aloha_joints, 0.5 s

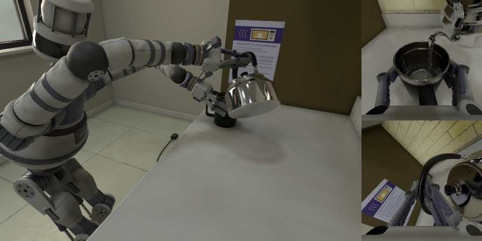R joints 154 2 58 71 -131 -36 -39, 665 62 268, 95 29 -10, 13 -68 -72, 12. L joints 132 41 74 101 44 42 71, 638 114 78, 87 -28 -41, -31 -95 0, 89. Torso joints 381. Camera 527 -708 421, -8 89 -45, 100 10 2
[2.302, 0.710, 1.284, 1.759, 0.769, 0.732, 1.234, 0.74, 2.695, 0.043, 1.017, 1.245, -2.288, -0.625, -0.676, 0.10, 0.381]

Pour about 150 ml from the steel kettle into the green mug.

[2.302, 0.711, 1.284, 1.760, 0.773, 0.731, 1.234, 0.65, 2.701, 0.045, 1.014, 1.247, -2.274, -0.623, -0.692, 0.00, 0.381]
